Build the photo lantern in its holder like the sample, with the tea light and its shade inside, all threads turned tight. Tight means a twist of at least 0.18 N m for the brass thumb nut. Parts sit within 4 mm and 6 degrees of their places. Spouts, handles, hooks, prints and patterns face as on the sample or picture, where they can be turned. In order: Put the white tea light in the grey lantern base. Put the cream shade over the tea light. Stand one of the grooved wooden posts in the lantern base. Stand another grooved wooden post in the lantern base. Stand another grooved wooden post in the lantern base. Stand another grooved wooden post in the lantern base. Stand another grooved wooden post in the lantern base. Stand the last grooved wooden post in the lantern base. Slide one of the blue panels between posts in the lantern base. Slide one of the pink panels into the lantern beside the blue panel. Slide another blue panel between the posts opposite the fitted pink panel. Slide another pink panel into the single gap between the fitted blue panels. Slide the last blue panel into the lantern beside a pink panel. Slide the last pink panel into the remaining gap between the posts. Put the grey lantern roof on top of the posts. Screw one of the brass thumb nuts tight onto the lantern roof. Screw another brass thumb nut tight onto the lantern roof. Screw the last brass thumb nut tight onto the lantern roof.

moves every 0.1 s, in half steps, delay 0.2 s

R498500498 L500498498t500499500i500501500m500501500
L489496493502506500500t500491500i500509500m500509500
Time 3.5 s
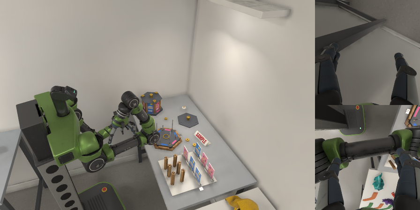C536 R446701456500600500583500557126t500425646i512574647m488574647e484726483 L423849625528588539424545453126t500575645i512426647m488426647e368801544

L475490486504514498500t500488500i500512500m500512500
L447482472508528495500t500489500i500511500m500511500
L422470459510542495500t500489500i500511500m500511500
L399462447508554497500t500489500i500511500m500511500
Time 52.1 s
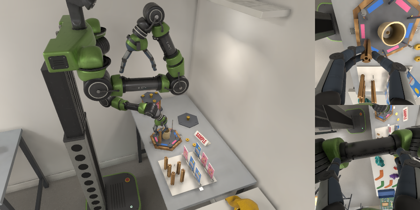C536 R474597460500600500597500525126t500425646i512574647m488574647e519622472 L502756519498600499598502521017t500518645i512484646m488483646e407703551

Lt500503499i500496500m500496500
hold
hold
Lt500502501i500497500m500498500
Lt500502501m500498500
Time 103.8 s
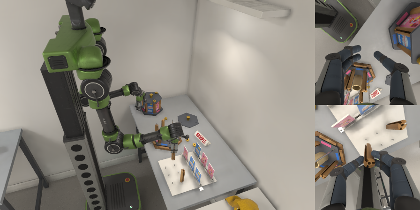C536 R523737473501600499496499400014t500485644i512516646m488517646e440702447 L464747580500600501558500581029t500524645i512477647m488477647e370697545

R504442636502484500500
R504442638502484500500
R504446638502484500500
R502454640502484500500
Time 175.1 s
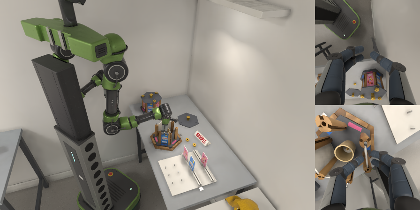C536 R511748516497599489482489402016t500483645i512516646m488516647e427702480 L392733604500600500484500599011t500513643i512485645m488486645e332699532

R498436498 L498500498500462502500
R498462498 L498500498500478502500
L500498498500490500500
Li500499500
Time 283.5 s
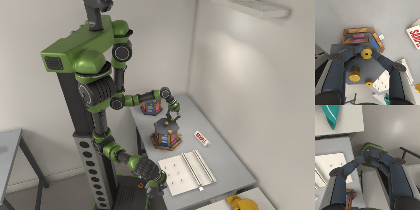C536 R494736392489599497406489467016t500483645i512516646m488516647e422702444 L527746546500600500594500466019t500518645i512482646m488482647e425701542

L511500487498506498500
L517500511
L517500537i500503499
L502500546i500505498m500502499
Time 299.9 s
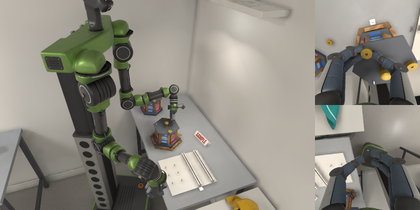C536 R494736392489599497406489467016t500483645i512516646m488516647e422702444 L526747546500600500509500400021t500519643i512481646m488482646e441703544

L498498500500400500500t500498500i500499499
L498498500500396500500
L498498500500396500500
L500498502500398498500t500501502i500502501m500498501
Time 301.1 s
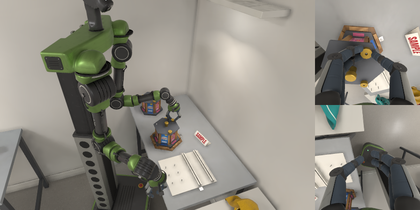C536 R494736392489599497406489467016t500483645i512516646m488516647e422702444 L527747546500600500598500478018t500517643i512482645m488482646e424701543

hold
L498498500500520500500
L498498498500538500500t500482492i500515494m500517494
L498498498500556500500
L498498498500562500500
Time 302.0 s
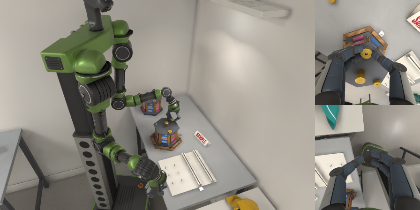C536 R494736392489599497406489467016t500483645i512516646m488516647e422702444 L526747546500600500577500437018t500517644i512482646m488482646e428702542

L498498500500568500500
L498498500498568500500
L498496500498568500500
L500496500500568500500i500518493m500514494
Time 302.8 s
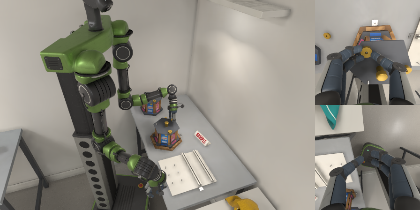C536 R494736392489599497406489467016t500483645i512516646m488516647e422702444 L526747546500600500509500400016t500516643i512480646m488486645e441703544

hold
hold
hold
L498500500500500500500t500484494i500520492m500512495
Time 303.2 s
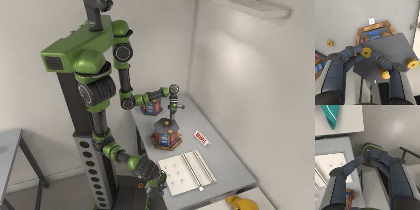C536 R494736392489599497406489467016t500483645i512516646m488516647e422702444 L525747546500600500499500400016t500516643i512481646m488486645e443703544

hold
hold
hold
L498500500500500500500
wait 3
L500498500502500500500t500489496i500514495m500508497
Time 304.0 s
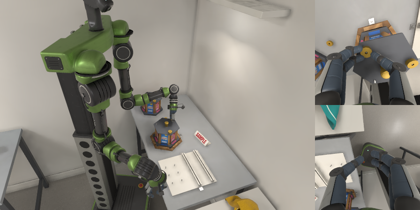C536 R494736392489599497406489467016t500483645i512516646m488516647e422702444 L525747546500600499499499400016t500516643i512481646m488486645e442703544

L502498500502498500500t500497499i500504499m500502499
L502498500502496500500t500501500i500499500m500499500
L502498500500492500500
L502500500500476500500t500501500i500499500m500499500
L502500502500454498500t500502500i500498500m500498500
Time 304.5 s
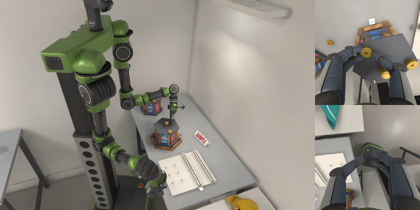C536 R494736392489599497406489467016t500483645i512516646m488516647e422702444 L526747546500600500502500400020t500517644i512479646m488483646e442703544

L502500502502428498500t500502500
L500500502500410500500t500502500
L500500502500400500500i500500499m500500499
L500500502500398498500i500501500m500501499
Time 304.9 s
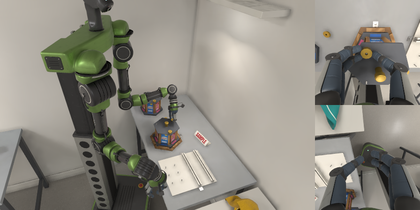C536 R494736392489599497406489467016t500483645i512516646m488516647e422702444 L526747546500600500537500407024t500520644i512477646m488481646e437703543

L500500502500396498500i500501500
L500498502502398498500t500500502i500503501m500498501
L502498500500406498500t500499502i500504500
L502498500500422498500t500498501i500504500
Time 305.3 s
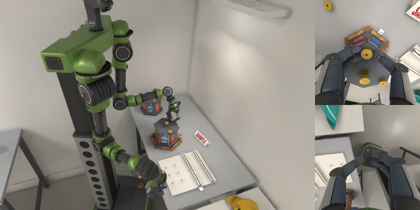C536 R494736392489599497406489467016t500483645i512516646m488516647e422702444 L527747546499600500584501445024t500520644i512478646m488480645e428702542

L500498500500450498500t500496500i500505500
Lt500496498i500503499m500503499
Lt500489496i500509497m500510498
L498500498500500500500t500483492i500514494m500515495
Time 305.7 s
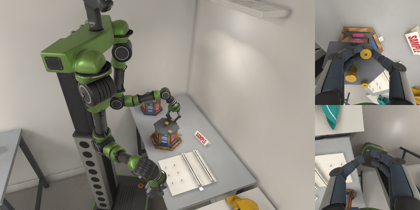C536 R494736392489599497406489467016t500483645i512516646m488516647e422702444 L527747547500600500597500477021t500518645i512481647m488478646e424701543

Lt500482492i500515494m500516495
Lt500485493i500513495m500513495
Lt500484493i500514495m500515495
Lt500482492i500516494m500516494
L498498498500510500500
L498498498500528500500
L498498498500546500500
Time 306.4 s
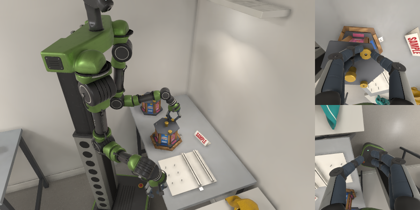C536 R494736392489599497406489467016t500483645i512516646m488516647e422702444 L527747547500600500597500478017t500516644i512483646m488480646e425701543

L498498498500560500500
L498498498500566498500
L498498498500568498500
L496498496498560500500
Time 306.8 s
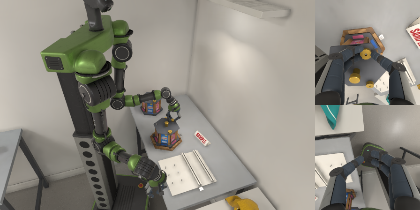C536 R494736392489599497406489467016t500483645i512516646m488516647e422702444 L527747546500600501588501453017t500516644i512482646m488481646e427702542

L496498496498546500500i500512495m500517494
L496498498498534500500
L496498498500526500500
L498498500500524500500
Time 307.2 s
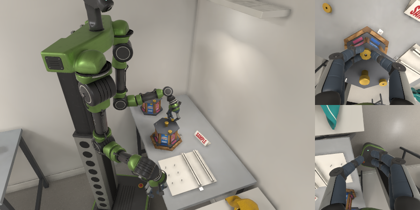C536 R494736392489599497406489467016t500483645i512516646m488516647e422702444 L527747546500600500569500427016t500516644i512484645m488481646e431702542

L498498500500524500500
L498498500500532500500i500515495m500515495
L498498500500546500500
L498498502500550500500
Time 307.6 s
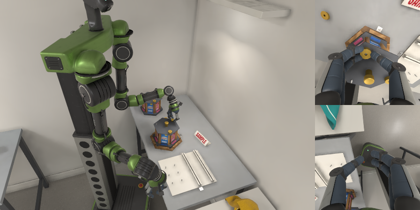C536 R494736392489599497406489467016t500483645i512516646m488516647e422702444 L527747546500600500557500418016t500515644i512483646m488482646e433702542

L500498502500542500500i500517494m500513495
L500500502500532500500
L500500502500526500500
L500500502500526500500
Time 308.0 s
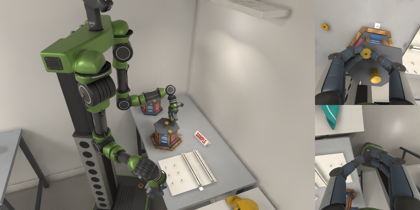C536 R494736392489599497406489467016t500483645i512516646m488516647e422702444 L526747546500600500535500406016t500515644i512482646m488483646e437703543

L498500502500496500500
hold
hold
hold
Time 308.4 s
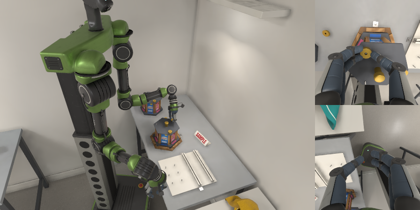C536 R494736392489599497406489467016t500483645i512516646m488516647e422702444 L526747546500600500529500404016t500515644i512482646m488483646e437703543

hold
L498498502500498500500t500488495i500512496m500509497
L498498502500496500500t500496499i500504499m500503499
L498498500500496500500t500501500i500499500m500499500
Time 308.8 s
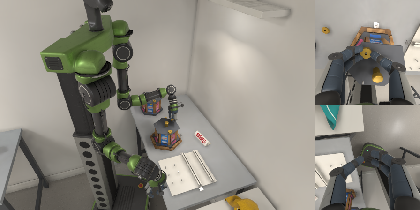C536 R494736392489599497406489467016t500483645i512516646m488516647e422702444 L526747546500600500533500405016t500516644i512482646m488483646e437703543

Lt500502500i500498500m500498500
Lt500503500i500496500m500497500
L498498500t500504500i500496500m500496500
L498492500500502500500i500496500m500496500
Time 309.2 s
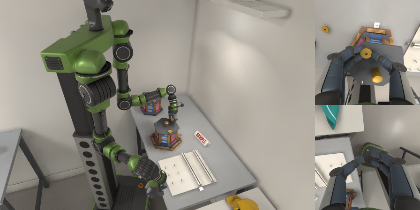C536 R494736392489599497406489467016t500483645i512516646m488516647e422702444 L526747546500600500534500406022t500518644i512480646m488480646e437703543

L498482502500506500500i500498500
L498468504506510499500t500502500i500499500
L495458510512514497500t500505501i500497500m500497500
L490460523524526494500t500506501m500497500
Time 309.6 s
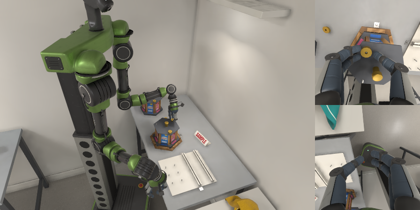C536 R494736392489599497406489467016t500483645i512516646m488516647e422702444 L526745546500600501532501405028t500522644i512476647m488476646e438703543

L487468535533540491500
L484486548541554488500
L481500554543564486500i500499500
L479512558541570484500
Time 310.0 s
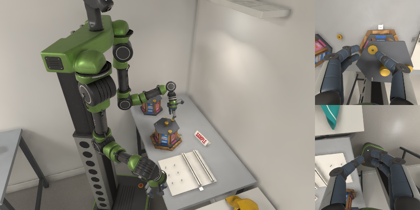C536 R494736392489599497406489467016t500483645i512516646m488516647e422702444 L525739551507598517512516402037t500527645i512474647m488474646e437703543

L479520560537574485500
L481528558531576487500
L481536556527580490500
L482544552524582494500
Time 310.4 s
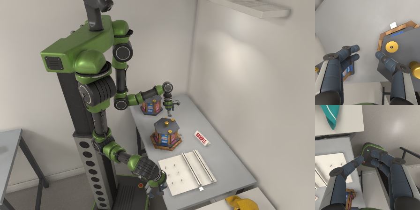C536 R494736392489599497406489467016t500483645i512516646m488516647e422702444 L522742562527591532474538411037t500527645i512473647m488474646e430702542

L484550550520584496500
L486552549516584501500
L486552549512584505500
L486552547511584509500
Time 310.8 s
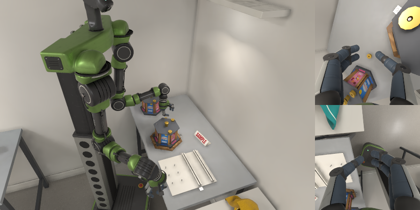C536 R494736392489599497406489467016t500483645i512516646m488516647e422702444 L520750571544586525438549439037t500527645i512473647m488474646e426701539

L488552547509584513500
L488550547508582519500
L490548547506582524500
L490546545507580530500
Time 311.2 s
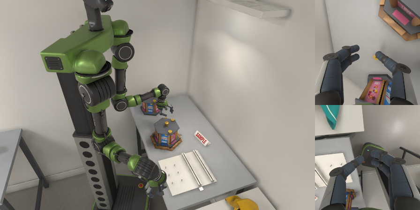C536 R494736392489599497406489467016t500483645i512516646m488516647e422702444 L519759579546589507414546479037t500527645i512473647m488474646e432702539

L492546543509576535500
L494544541512574541500
L495542537514570545500
L495536533516564543500
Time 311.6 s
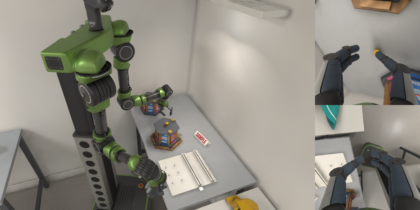C536 R494736392489599497406489467016t500483645i512516646m488516647e422702444 L517768586528596494407528523037t500527645i512473647m488474646e442703544

L494532529517554537500
L496522520514538527500
L495514512510524517500
L499506506507512507500
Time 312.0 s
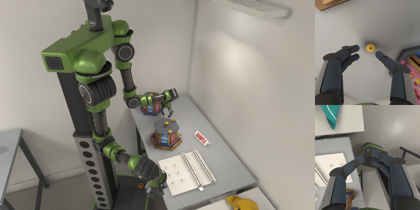C536 R494736392489599497406489467016t500483645i512516646m488516647e422702444 L516774591504600497416504554037t500527645i512473647m488474646e451703548

hold
hold
hold
hold
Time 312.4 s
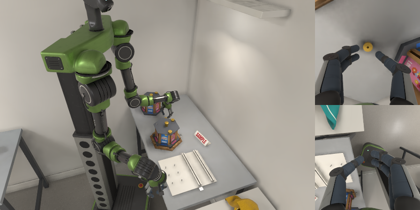C536 R494736392489599497406489467016t500483645i512516646m488516647e422702444 L516775592500600500419500559037t500527645i512473647m488474646e452702548

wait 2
L494504499500508500500
L490512499500514500500
L490528497500514500500
L492538499500510500500t500496500i500504500m500503500
L496538498t500489500i500512500m500511500
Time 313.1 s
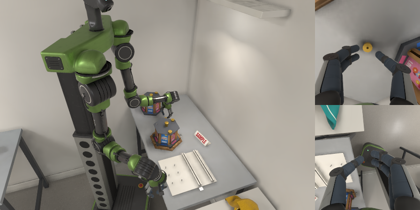C536 R494736392489599497406489467016t500483645i512516646m488516647e422702444 L515776592500600500422500563037t500527645i512473647m488474646e451703548

L498530500t500489500i500512500m500511500
Lt500499500i500502500m500501500
L498508500t500495498i500504498m500504499
Lt500488495i500508497m500508497
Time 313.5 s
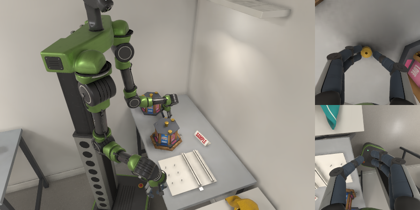C536 R494736392489599497406489467016t500483645i512516646m488516647e422702444 L515782592500600500424500565020t500519645i512482647m488482647e452702548

Lt500484493i500512495m500512495
Lt500486494i500511496m500512496
Li500512496m500513496
hold
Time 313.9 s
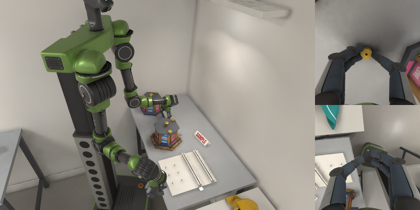C536 R494736392489599497406489467016t500483645i512516646m488516647e422702444 L515783592500600500424500565017t500516644i512483646m488482646e452702548

hold
hold
L498488498500502500500
L498474496500504500500
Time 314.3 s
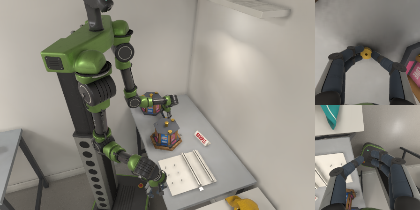C536 R494736392489599497406489467016t500483645i512516646m488516647e422702444 L515783592500600500424500565017t500516644i512483646m488482646e452702548

L494450482500516500500
L489426467500530500500
L481404443500550500500
L475392426500566500500
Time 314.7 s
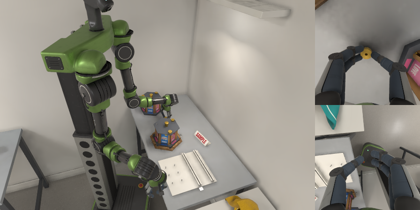C536 R494736392489599497406489467016t500483645i512516646m488516647e422702444 L514778590500600500428500569017t500516644i512483646m488482646e447703546

L472388412498578500500
L470388406498582500500
L469394400498584500500
L467402394500584500500
